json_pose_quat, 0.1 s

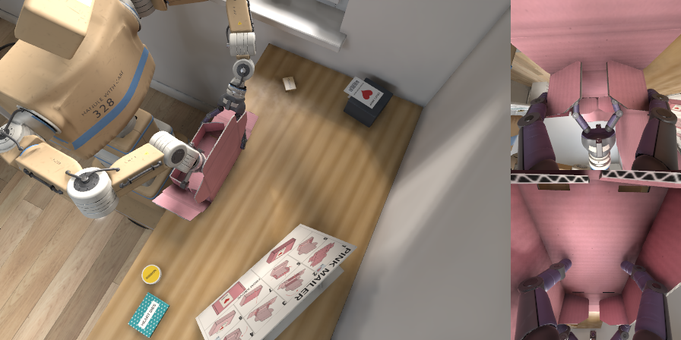R 415 -38 19, -1 30 -95, -100 2 1, 76, tips 0 -46 146, 0 47 147. L 416 71 40, 1 -75 -66, 100 0 1, 126, tips 0 81 141, 0 -77 144. Base. Camera 755 -367 1152, -15 32 -93, 89 45 1
{"right": {"position": [0.415, -0.038, 0.019], "rotation": [0.103, -0.690, 0.708, 0.110], "gripper": 0.076, "thumb": [0.000, -0.046, 0.146], "index": [0.000, 0.047, 0.147]}, "left": {"position": [0.416, 0.071, 0.040], "rotation": [0.296, 0.647, 0.641, -0.287], "gripper": 0.126, "thumb": [0.000, 0.081, 0.141], "index": [0.000, -0.077, 0.144]}, "base": [0.000, 0.000, 0.000]}

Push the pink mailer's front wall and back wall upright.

{"right": {"position": [0.412, -0.038, 0.007], "rotation": [0.106, -0.692, 0.707, 0.102], "gripper": 0.084, "thumb": [0.000, -0.049, 0.146], "index": [0.000, 0.052, 0.148]}, "left": {"position": [0.418, 0.071, 0.041], "rotation": [0.291, 0.646, 0.643, -0.291], "gripper": 0.125, "thumb": [0.000, 0.067, 0.147], "index": [0.000, -0.046, 0.152]}}
